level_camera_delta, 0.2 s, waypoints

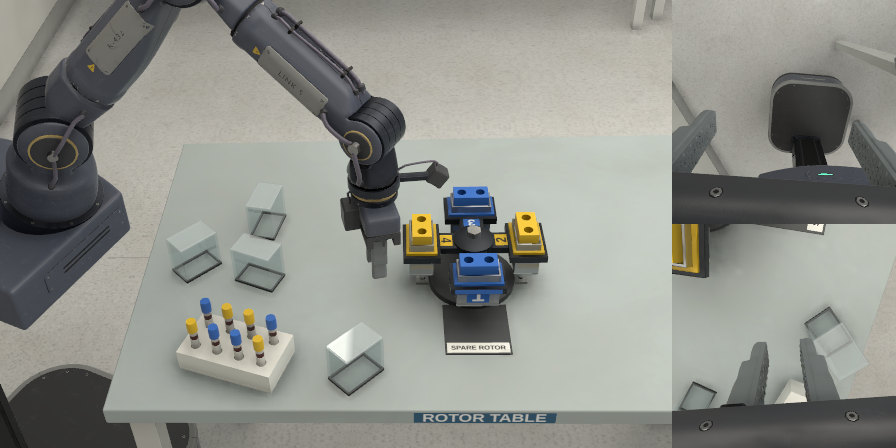R 14 860 954, 0 100 -1, 18 -1 -98, 26. L -625 652 1615, 0 100 0, 89 0 -46, 110. Base. Camera 1015, -3 64 77, 100 5 0

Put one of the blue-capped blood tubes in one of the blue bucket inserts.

R448506487500491500500 L500500500500500500500 B500500500
